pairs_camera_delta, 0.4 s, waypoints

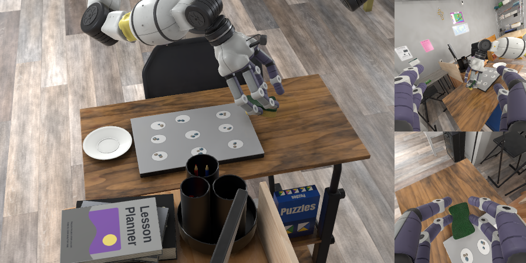R 216 -100 1643, 58 72 38, -33 63 -70, 44, tips 29 -35 234, 29 35 234, -29 36 235, -29 -33 234. L 340 -508 1691, -39 67 -63, -83 3 55, 202, tips 29 117 235, 29 -117 234, -29 -117 234, -29 117 234. Camera 1841, -3 -75 -67

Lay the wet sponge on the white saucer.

R: position x=-94 y=+10 z=-20 rotation rx=+1.7 ry=+7.6 rz=+7.9 grip=+1 thumb thumb_x=+0 thumb_y=+0 thumb_z=+0 index index_x=+0 index_y=+0 index_z=+0 middle middle_x=+0 middle_y=-7 middle_z=-2 ring ring_x=+0 ring_y=+5 ring_z=-1 | L: position x=+0 y=+0 z=+0 rotation rx=+0.0 ry=+0.0 rz=-0.1
